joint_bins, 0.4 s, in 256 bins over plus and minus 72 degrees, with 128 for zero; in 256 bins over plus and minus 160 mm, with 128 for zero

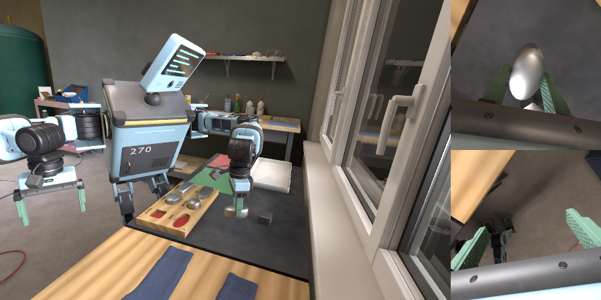R joints 130 75 -88 121 -85 96 -134, 429 -367 123, 0 0 -100, 0 -100 0, 110. L joints 129 19 -97 71 95 -87 -68, 623 113 89, 1 2 -100, -87 49 0, 44. Torso joints 293. Base. Camera 1093 -316 488, -76 58 -30, 59 80 7

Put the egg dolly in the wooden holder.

128 128 128 128 128 128 128 255 130 120 127 147 129 131 211 78 128 128 128 128
